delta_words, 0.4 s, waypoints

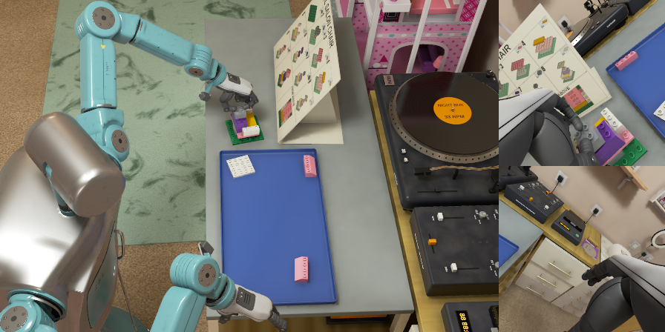R 27 1251 599, 0 100 0, 98 0 -18, 96, tips 15 -12 123, 21 106 124, 4 106 125. L -4 1410 1340, 2 100 -1, -98 2 -21, 8, tips 18 -31 106, 18 -62 108, 6 -45 63. Base. Camera 1500, 1 78 63, 100 -2 0

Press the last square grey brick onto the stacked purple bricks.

R right 0 L near 2 close 8t500497499i501505497m500500501 B500500500
